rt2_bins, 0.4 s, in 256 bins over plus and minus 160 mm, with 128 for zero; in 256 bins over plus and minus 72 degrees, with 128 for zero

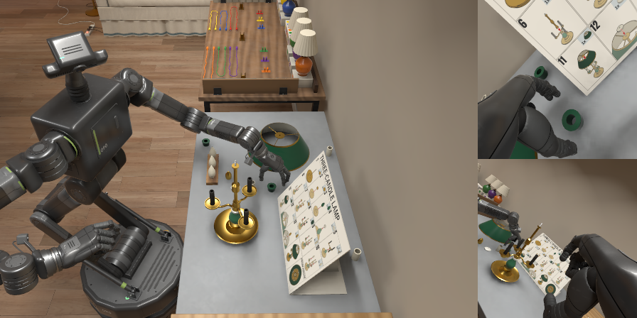R 329 -372 343, 35 54 -77, 42 64 64, 37, tips 15 11 113, 15 83 114, 6 44 74, -10 40 66, -21 39 59. L 614 259 54, 0 0 -100, -99 -12 0, 79, tips 15 -2 125, 23 -95 127, 6 -97 125, -10 -40 66, -21 -39 59. Base. Camera 843 -809 1197, -24 69 -69, 94 33 0

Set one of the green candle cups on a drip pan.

0 128 128 128 128 128 128 157 128 128 128 128 128 128 128 128 128 128 128 128 128 128 128 127 124 119 128 128 128 114 128 120 128 128 138 128 128 140 128 128 128 128 128 128 128 128 128 128
